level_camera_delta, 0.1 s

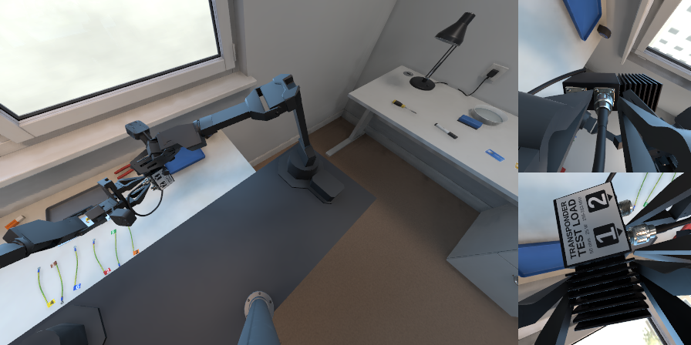R -378 505 346, -63 76 13, -49 -26 -84, 60. L -393 523 291, 51 26 82, -3 -95 32, 31. Camera 752, 0 85 53, 100 0 0

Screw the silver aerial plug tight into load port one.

R500500500500500500490 L500501500501500502478
